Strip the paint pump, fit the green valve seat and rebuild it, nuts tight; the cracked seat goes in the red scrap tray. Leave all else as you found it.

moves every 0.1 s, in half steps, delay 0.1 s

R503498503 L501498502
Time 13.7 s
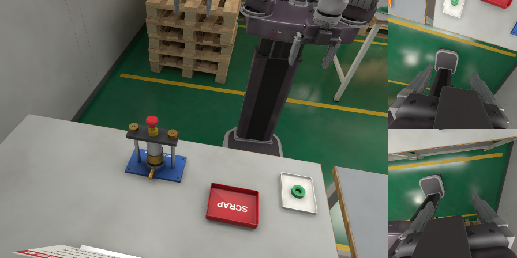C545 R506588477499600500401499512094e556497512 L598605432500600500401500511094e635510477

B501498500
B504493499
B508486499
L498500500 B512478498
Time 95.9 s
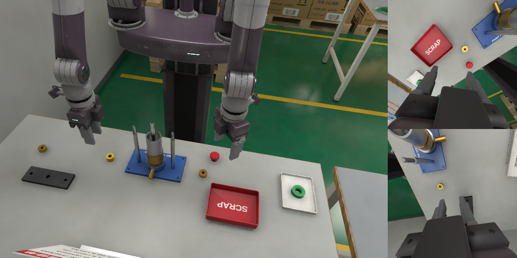C545 R439644388499600500481499402034e443527424 L534645378500600500451500587070e536525409

R594444519
R597448518
R599452518
R598460520
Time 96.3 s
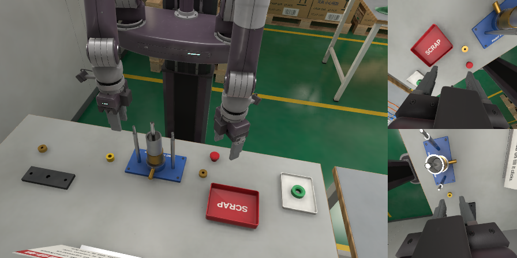C545 R457635391500600500481500402034e453520430 L535645378500600500451500587070e536525409

R596472520
R580500518
R557528512
R530548505
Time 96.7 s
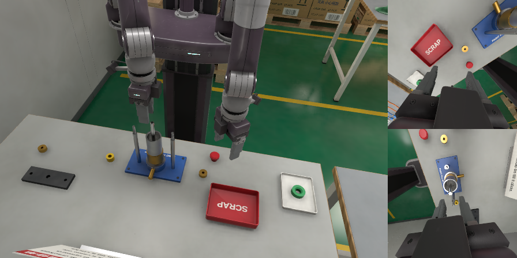C545 R476633394500600500481500402034e465519433 L535645378500600500451500587070e536525409

R510556502
R500546502500500500500
R498528501
R499512504
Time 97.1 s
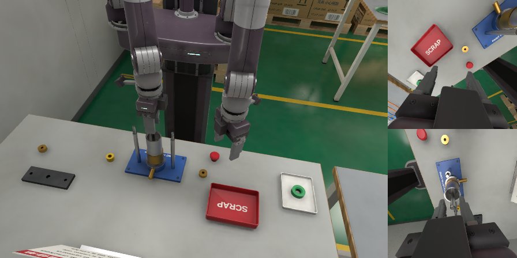C545 R477643394500600500481500402034e467525429 L535645378500600500451500587070e536525409

hold
hold
hold
hold
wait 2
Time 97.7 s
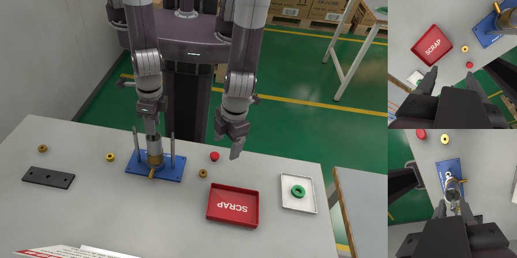C545 R478643394500600500481500402034e467526428 L535645378500600500451500587070e536525409

R497500503
hold
hold
hold
R500498502500500500466
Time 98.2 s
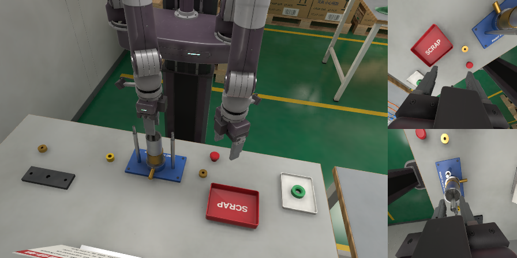C545 R477643395500600500481500402034e467526428 L535645378500600500451500587070e536525409

R500498500 L500494502
L500490502
R498494501 L498486501
R498482501 L493482504
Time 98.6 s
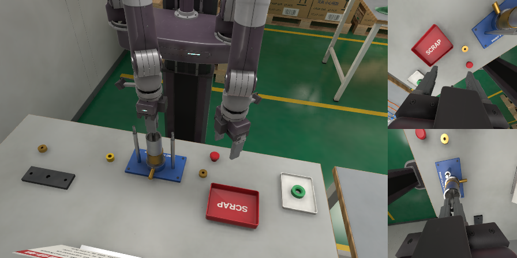C545 R477643394500600500481500402011e467526428 L535643378500600500451500587070e537524409

R500466502 L486478507
R499446504 L470476511
R499430504 L455478516
R499420504 L439482520
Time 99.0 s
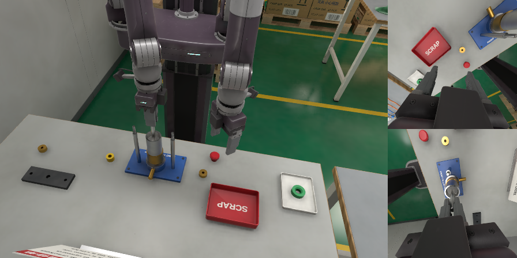C545 R477635394500600500481500402011e466521432 L530639379500600500451500587070e535521412

R495416503 L429488522
R481416503500504498500 L422492524
R459424508500508498500 L418494525
R431454514500508500500 L411498526
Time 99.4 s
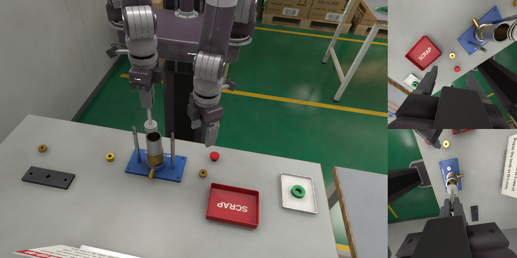C545 R475617395501600500479500402011e462511441 L515637383501600500451501587070e526519416

R407486518500508502500 L405502528
R399514518500510502500 L400508529
R399530518500512500500 L398518530
R401540517500512500500 L405536528
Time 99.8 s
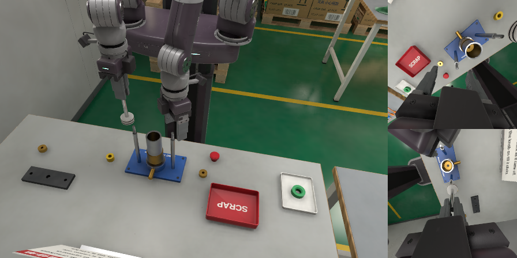C545 R455616398501600500472500404011e453507445 L494638389501600500451501587070e514521420

R403546517500512502500 L416554525
R407550518500512502500 L447562516500498502500
R409556517501512502500 L477562509
R416560516501512502500 L495548503
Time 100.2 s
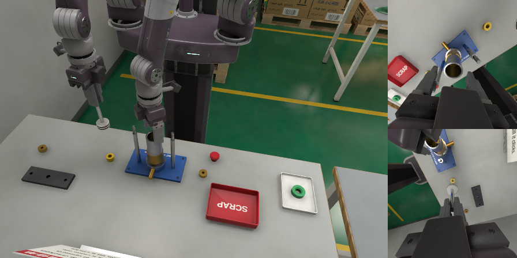C545 R435626402501600500464500407011e443511442 L479650393501600500451501587070e501530420

R420566517500512502500 L501530502
R426572517500512502500 L504514501
R431578514500512502500
R442586510500510502500 L501498502
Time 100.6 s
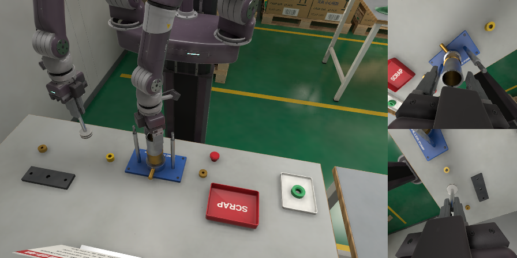C545 R416644405501600501455501411011e428523433 L479656393500600500451500587070e498536417

R454594509500510502500
R473590508500508502500
R486578505500506502500e472566464 Le502502499
R495556503500504502500
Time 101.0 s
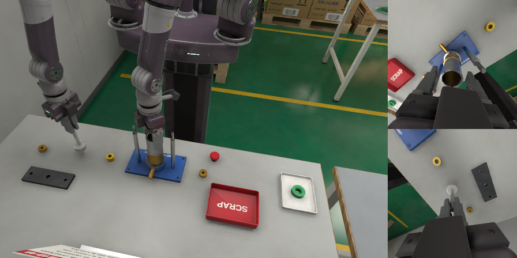C545 R409661406501600501450501413011e420536427 L478656393500600500451501587070e498536417

R501532502
R503514505
hold
hold
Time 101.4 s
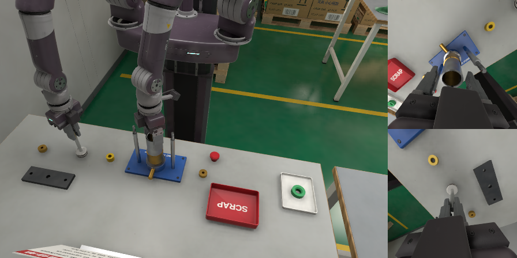C545 R409667407500600501449501414011e418543423 L478656393500600500451501587070e498536418

R502498500
hold
hold
hold
hold
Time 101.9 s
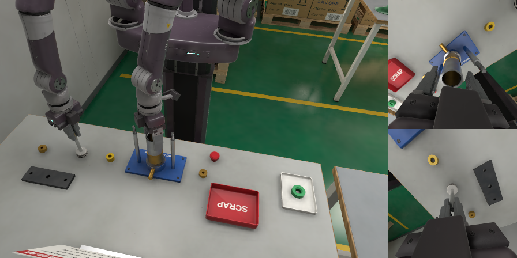C545 R409668407500600500449501414011e418543423 L478656393500600500451501587070e498536418

hold
R504496501 L504498501
hold
R504496501
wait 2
R501500502 L502498500500500500460
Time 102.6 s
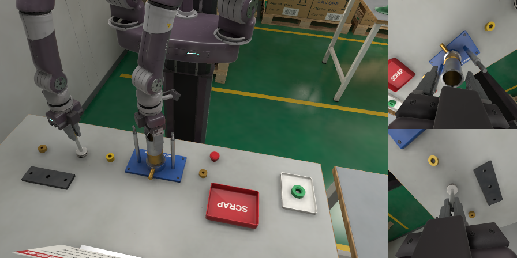C545 R409667406500600500449501414011e418543423 L479656393500600500451500587070e498536417

R501502502498500500523 L501498502502500500460
L501500502501500502460
L501500502500500502490
L502500500500500500490
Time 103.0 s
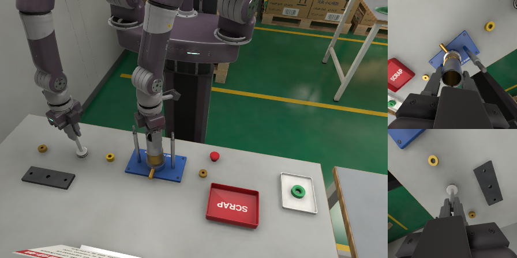C545 R409668407501600500449500414011e418543423 L479656393500600500451500587050e498536417

L502500500500500500490
hold
L501496502
L501484502
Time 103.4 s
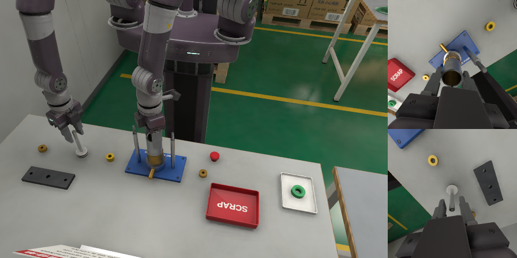C545 R409668407501600500449500414034e418543423 L479656393500600500451500587050e498536417

R504494501 L502466500
R506484501 L502436500
R512472503500502502500 L503410503
R535464498500506500500 L507398504
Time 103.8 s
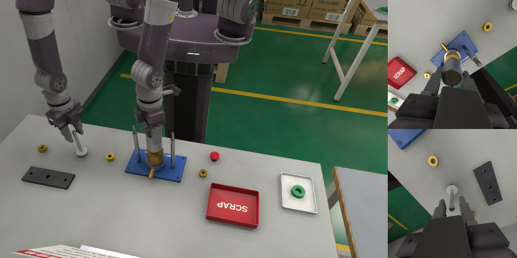C545 R409666406500600500449500414034e419540424 L479646393500600500451500587050e502527422

R564460491500508500500 L514398501
R586464486502510500500 L536412496
R596470485502512500540 L563434495
R603476484500512500500 L584468492
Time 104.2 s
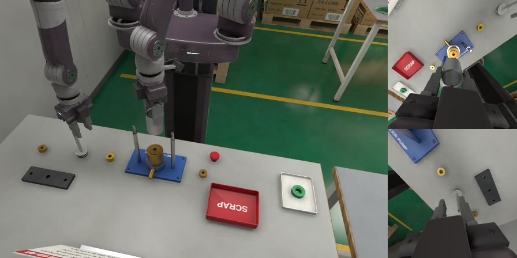C545 R421659404500600500444500417034e428535423 L482628393500600500451500587050e509516427

R602480486500514500500 L597500491
R603482484500514498500 L601524492
R603486484500514498500 L600536494
R605492485500514498500 L597544493
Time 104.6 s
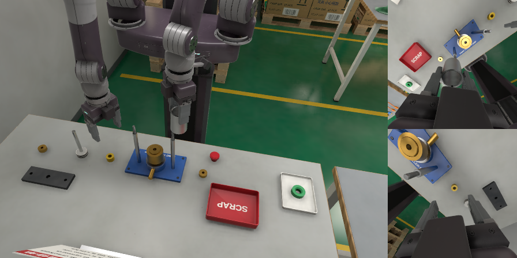C545 R442655400499600500436500423074e445531423 L501627391499600500451500587050e520513426

R603498484499514498500 L592548494
R602508486499514498500 L590552493
R598522487500514498500 L588556495
R579548489500512498500 L586558494
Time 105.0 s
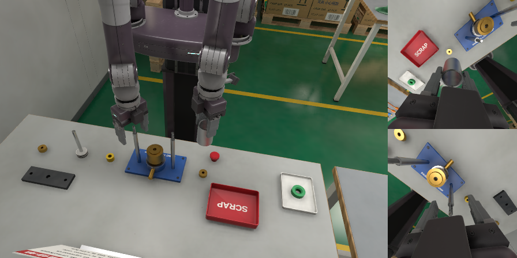C545 R464655397499600500428500430074e461532422 L521638389499600500451500587050e529518418

R560568492500510498500 L581562495
R534568496499508498500 L575568496
R511554499 L571572497
R500540502 L562580499
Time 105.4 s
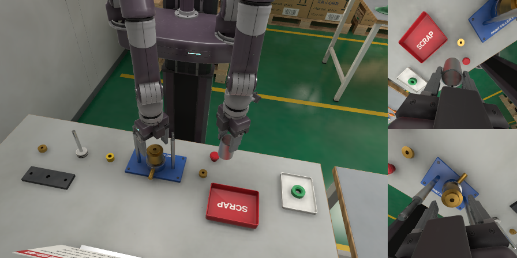C545 R478667394500600501423500436074e471544418 L539653387499600500451499587049e539528408

R499526504e499518496 L549584500e543580453
R500512502e501516496 L533580500
R498504501500500500500e501506496 L520570501
R497500503 L507550504
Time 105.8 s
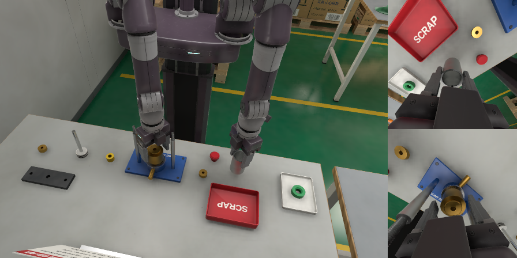C545 R478673394500600500423500437074e471550417 L550671386500600500451500587049e548545399

L501528504
L499512504
hold
hold
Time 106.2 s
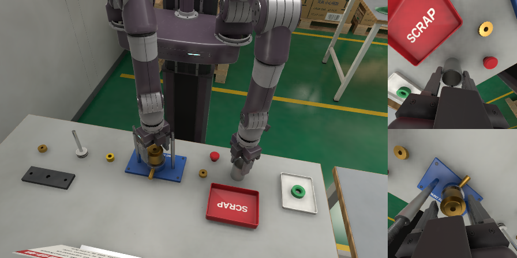C545 R478673394500600500423500437074e471550416 L551679386500600500451500587049e550552397

R500498500
hold
hold
hold
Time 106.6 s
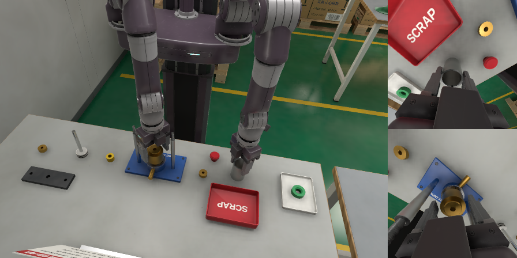C545 R478673394500600500423500437074e471550416 L551679386500600500451500587049e550552397

hold
R498498501
R496500501
hold
hold
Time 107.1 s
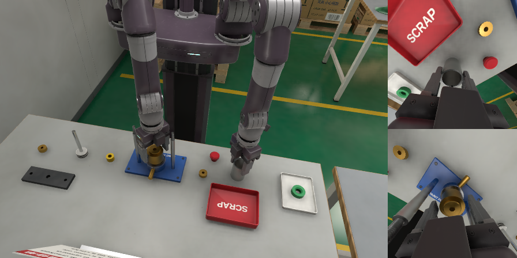C545 R477674394500600500423500437074e471550416 L551679386500600500451500587049e550552397

hold
L500496502500500500500
hold
hold
hold
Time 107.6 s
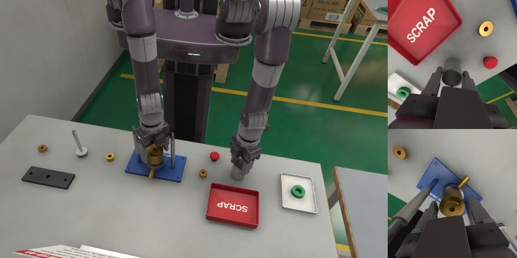C545 R477674394500600500423500437074e471550416 L552679386500600500451500587049e550552397

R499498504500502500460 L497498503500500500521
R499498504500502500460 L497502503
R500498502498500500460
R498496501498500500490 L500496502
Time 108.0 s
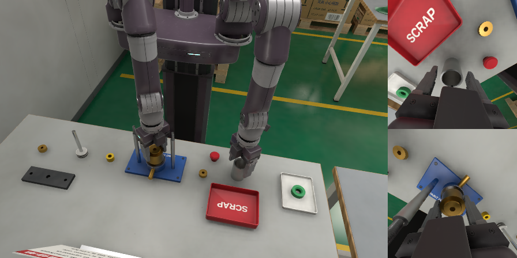C545 R477674394500600500422500437055e471550416 L551679387500600500451500587070e550553397

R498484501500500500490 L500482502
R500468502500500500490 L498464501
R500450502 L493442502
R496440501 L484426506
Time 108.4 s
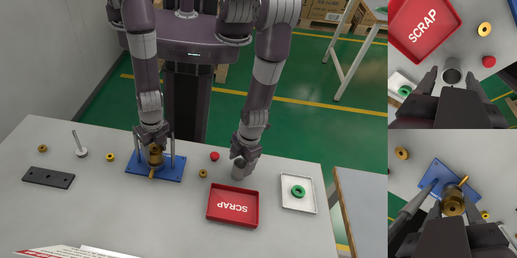C545 R477671394500600500422500437055e471547417 L551676386500600500451500587070e549549398

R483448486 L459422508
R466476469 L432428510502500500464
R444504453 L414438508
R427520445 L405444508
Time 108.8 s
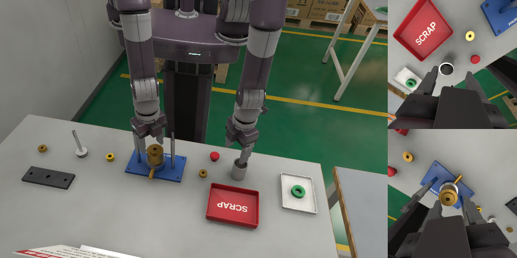C545 R474661391500600500422500437055e467540419 L543660387500600500451500587052e542535404

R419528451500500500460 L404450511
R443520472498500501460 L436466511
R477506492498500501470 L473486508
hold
